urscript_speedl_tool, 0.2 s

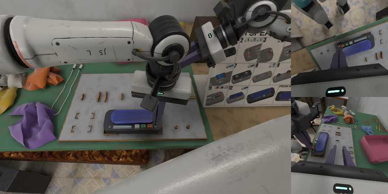R 72 325 365, -78 63 4, 3 -3 100, 26. L 35 392 208, 0 100 0, -98 0 19, 2. Base. Head -21 54. Camera 512, 0 81 59, 100 0 0

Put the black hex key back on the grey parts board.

speedl(in_tool([0.000, 0.000, 0.000, 0.00, 0.00, 0.00]), a=5) # right
rq_move(203) # right
speedl(in_tool([-0.002, 0.002, -0.026, 0.02, 0.00, -0.08]), a=5) # left
rq_move(255) # left
set_base([0.000, 0.000, 0.00])
set_head([0.00, 0.00])
